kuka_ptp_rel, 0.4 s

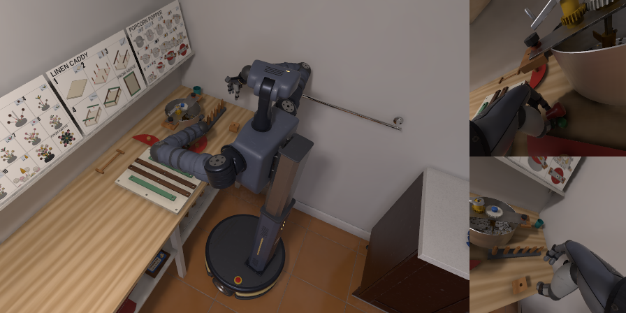R joints 113 79 -96 140 69 -95 85, 410 -316 1123, 0 1 -100, 89 -46 0, 45, tips 15 17 124, 24 77 125, 6 77 125, -10 40 66, -21 39 59. L joints 72 7 -103 89 34 -92 123, 536 -25 868, 11 -5 -99, -87 -49 -7, 6, tips 15 -32 124, 15 -61 125, 6 -44 66, -9 -40 58, -21 -40 53. Torso joints 742. Base. Camera -334 761 2090, 36 -56 -75, -79 -60 7

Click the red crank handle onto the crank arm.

R: PTP_REL {A1 0.02, A2 0.07, A3 0.01, A4 0.00, A5 0.02, A6 0.02, A7 -0.07}
R: GRIP(44.9)
L: PTP_REL {A1 3.21, A2 7.09, A3 -3.15, A4 6.02, A5 -1.75, A6 10.01, A7 -7.27}
L: GRIP(0.0)
L: SET_middle({middle_x 0.1, middle_y -0.1, middle_z -2.7})
L: SET_ring({ring_x -0.4, ring_y -0.8, ring_z -1.2})
L: SET_little({little_x -0.2, little_y -0.6, little_z -1.1})
